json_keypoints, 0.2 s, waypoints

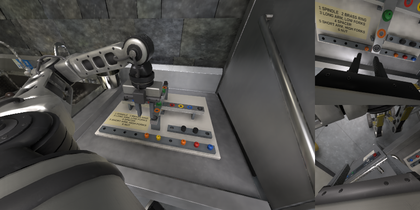R 210 -280 296, 0 0 -100, 0 100 0, 110. L 294 269 154, 1 0 -100, 47 -88 0, 35. Base. Head 40 38. Camera 106 55 414, 60 51 -62, 64 -77 0
{"right": {"points": [210.2, -280.1, 416.2, 210.3, -345.1, 296.2, 210.0, -215.1, 296.2]}, "left": {"points": [293.1, 269.2, 274.4, 307.2, 245.1, 154.5, 281.2, 293.7, 154.4]}, "base": [0.0, 0.0, 0.000], "head": [0.699, 0.665]}

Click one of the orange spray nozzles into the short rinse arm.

{"right": {"points": [210.5, -279.8, 416.1, 210.8, -344.8, 296.1, 210.2, -214.8, 296.1]}, "left": {"points": [285.1, 266.6, 227.0, 297.7, 241.5, 107.2, 272.2, 290.4, 106.9]}, "head": [0.697, 0.664]}
